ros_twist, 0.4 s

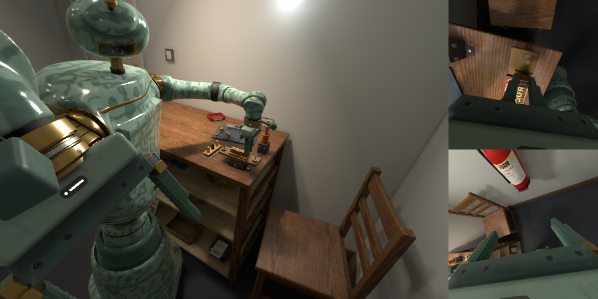R 327 -454 327, 58 -4 -81, -44 -85 -27, 110. L 500 181 96, 0 1 -100, -49 -87 -1, 21. Base. Camera 390 -574 532, 1 86 -50, 100 3 6

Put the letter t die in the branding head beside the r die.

right_twist: {linear: {x: 0.000, y: 0.000, z: 0.000}, angular: {x: 0.00, y: 0.00, z: 0.00}}
right_gripper: {position: 0.110}
left_twist: {linear: {x: -0.012, y: 0.008, z: -0.017}, angular: {x: 0.00, y: 0.00, z: 0.00}}
left_gripper: {position: 0.000}
cmd_vel: {linear: {x: 0.000, y: 0.000}, angular: {z: 0.000}}
